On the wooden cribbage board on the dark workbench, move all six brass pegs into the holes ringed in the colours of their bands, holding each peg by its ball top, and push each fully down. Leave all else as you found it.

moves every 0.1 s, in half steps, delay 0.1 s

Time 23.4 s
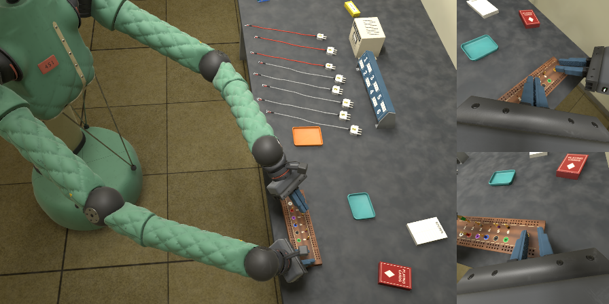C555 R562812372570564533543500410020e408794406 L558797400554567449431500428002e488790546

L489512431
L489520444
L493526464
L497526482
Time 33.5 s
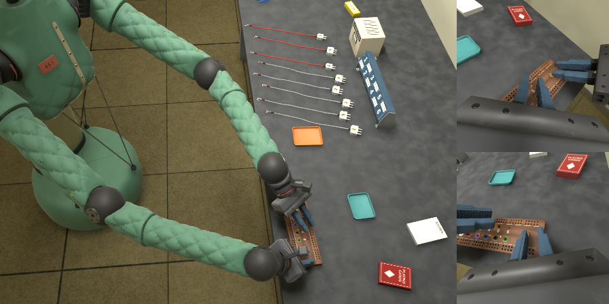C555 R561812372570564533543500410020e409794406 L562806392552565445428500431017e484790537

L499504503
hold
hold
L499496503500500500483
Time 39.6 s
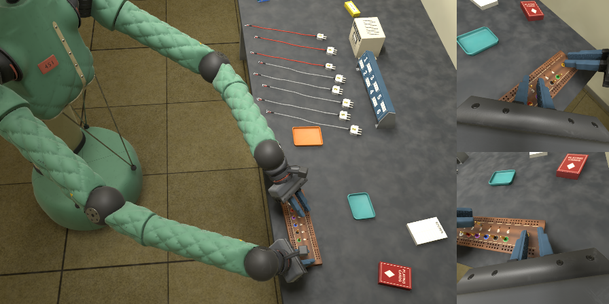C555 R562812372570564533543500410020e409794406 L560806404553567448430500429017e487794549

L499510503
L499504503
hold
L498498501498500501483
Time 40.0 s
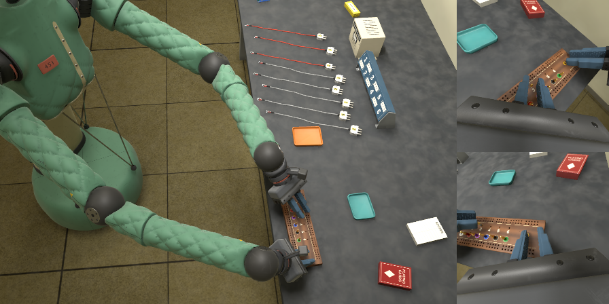C555 R562812372570564533543500410020e409794406 L560808404553567448430500429017e487795549

hold
hold
hold
L501496502
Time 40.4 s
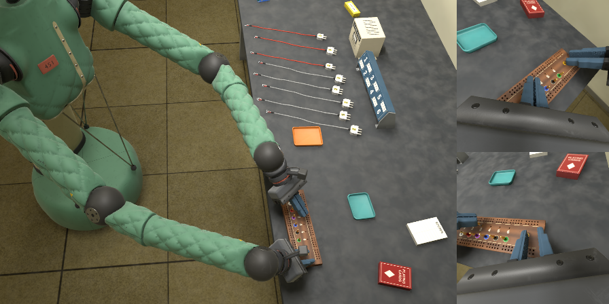C555 R562812372570564533543500410020e409794406 L560808404553567448430500429002e487796549

L501492502
L499488503
L499482503
L499478503
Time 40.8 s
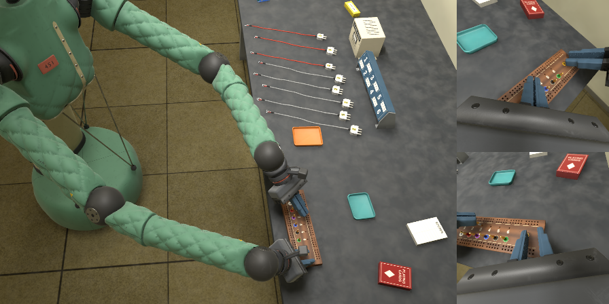C555 R562812372570564533543500410020e409794406 L560807404553567448430500429002e487795549

L499476503
L497476503
L490468512
L482464526
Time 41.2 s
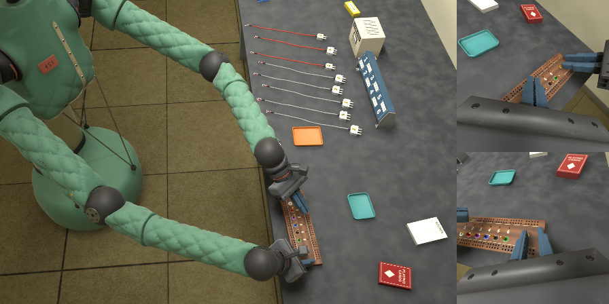C555 R562812372570564533543500410020e409794406 L560802405553567448430500429002e488793549

L470478546
L461500556
L468520546
R499510503 L482528526
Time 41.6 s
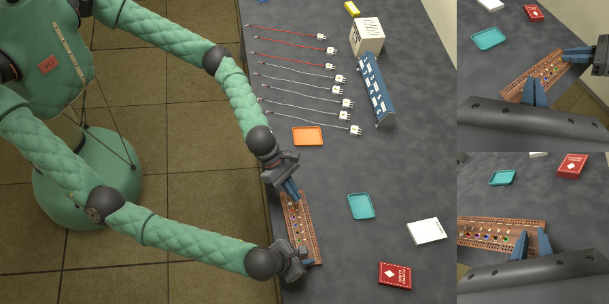C555 R561812372570564533543500410020e409794406 L553800414553566447430500429002e490795558

L493526509
L494514502
R497510503 L498506501
L499500503
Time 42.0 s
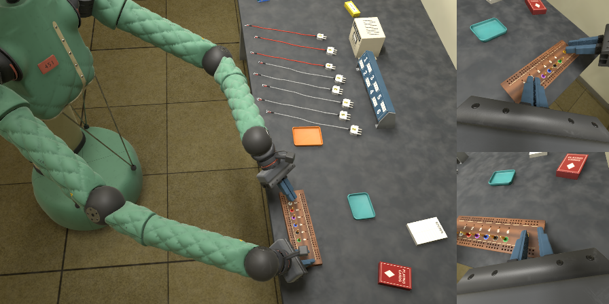C555 R562812372569564533543500410020e409794407 L552804416553567448430500429002e489799562

L499498503
hold
hold
L498502501
L498504501
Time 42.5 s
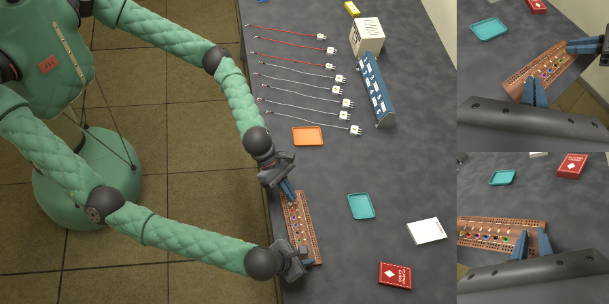C555 R562812372569564533543500410020e409794407 L552805416553567448430500429002e489800563

L498508501
L498506501
L499504503
hold
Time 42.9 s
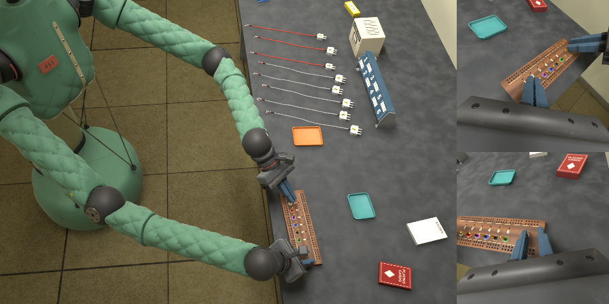C555 R562812372569564533543500410020e409794406 L552807416553567448430500429002e489800563

hold
L498498501
hold
L498502501
L498506501
L498508501
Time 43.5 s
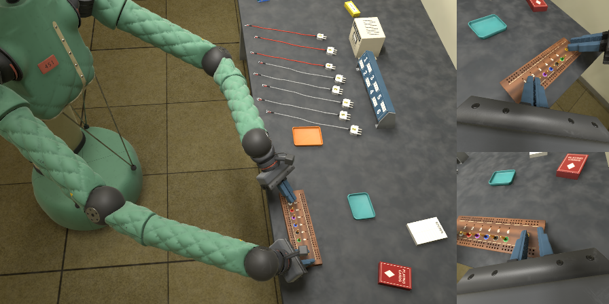C555 R562812372570564533543500410020e409794406 L552807416553566448430500429002e489801563

L498508501
L499502503
L499500503502500499515
hold
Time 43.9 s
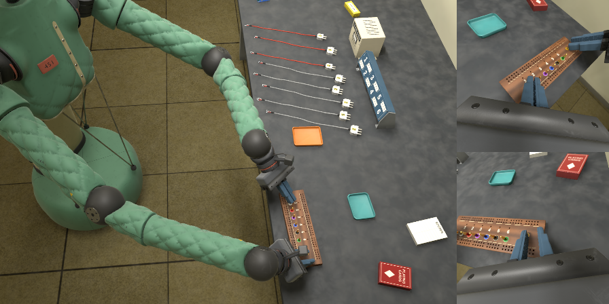C555 R562812372570564533543500410020e409794407 L552808416553566447430500429002e489801563

hold
L498496501
R497508503 L498492501
R497498503 L498484501
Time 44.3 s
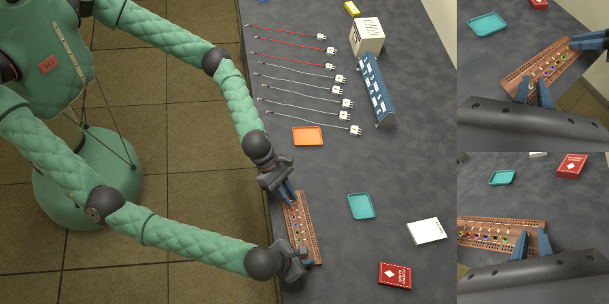C555 R562812372569564533543500410020e409794406 L552809416554567448430501429017e489801563

R497486503 L499476503
R496470501 L497466503e499496485
R492454501 L494456507
R484442498 L487442511
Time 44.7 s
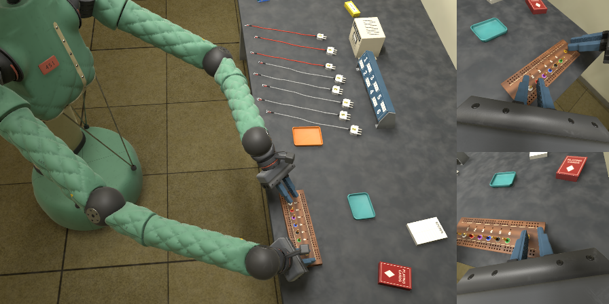C555 R562809372569565533543500410020e409793406 L552804416553567448430501429017e489800562

R476430492500500500508 L481430518498500501509
R462426485 L470428529
R452426480500500500522 L463430538500500500517
R443432475e481492477 L456434547
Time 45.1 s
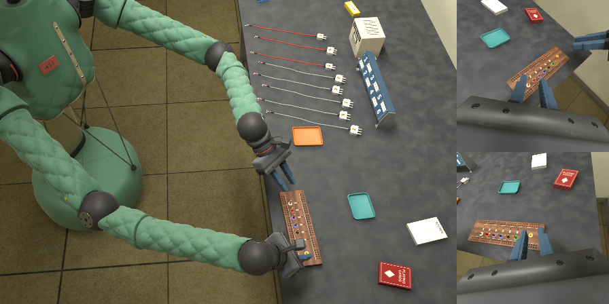C555 R555795369569565532543500410032e405792401 L547790421553566448430500429036e491796565

R439440474502500499513e481498479 L451440546500500500514
R441452475 L456452547
R451462478500500500505 L461462538500500500506
R465474486 L471474530
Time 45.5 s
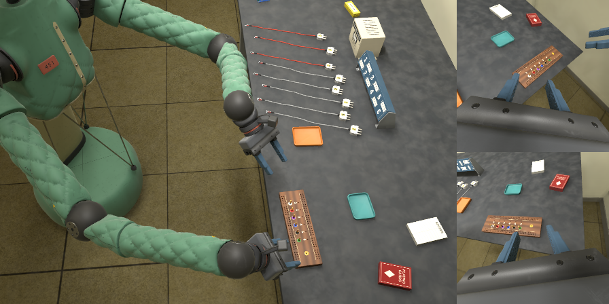C555 R543784364569564533542500409060e398794394 L537779430554566447430500429060e494793572

R475482490 L480482520
R486490497 L490490512
R494492502
hold
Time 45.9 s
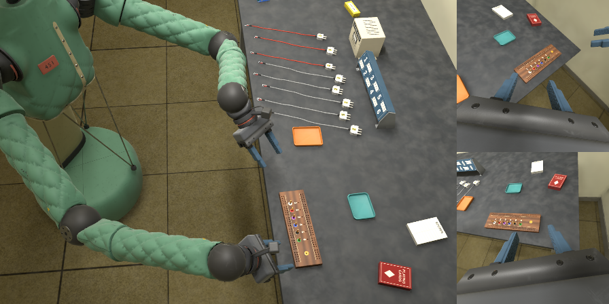C555 R539781362569565532542500409060e394794391 L534776433554566448430500429060e495793576

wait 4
R498492505
hold
hold
hold
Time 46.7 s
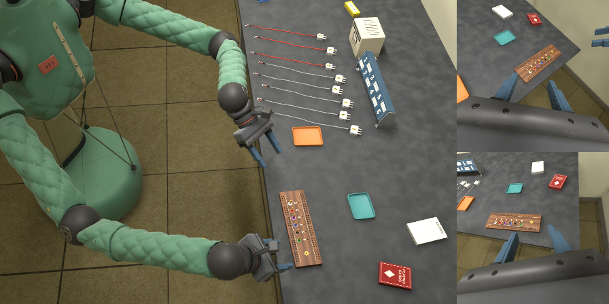C555 R539780362569565532542500409060e394794391 L534776433554566448430500429060e495793576

hold
hold
hold
hold
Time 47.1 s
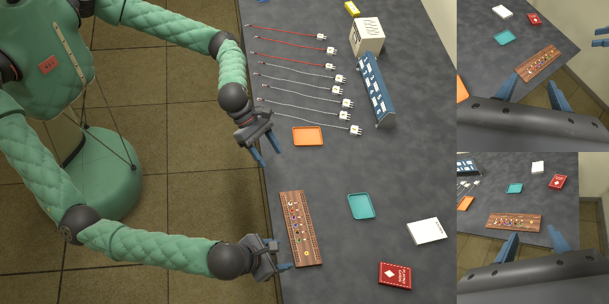C555 R539780362569565532542500409060e394794391 L534776433554566448430500429060e495793576

hold
hold
hold
hold
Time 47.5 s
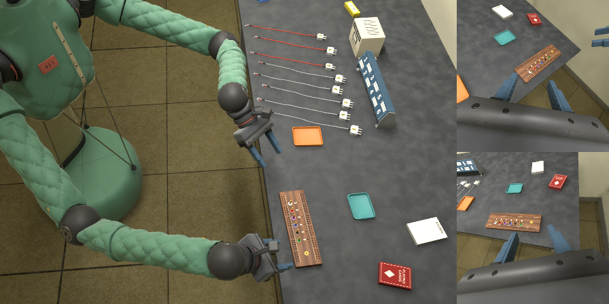C555 R539780362569565533542500409060e394794391 L534776433554566448430500429060e495793576

done
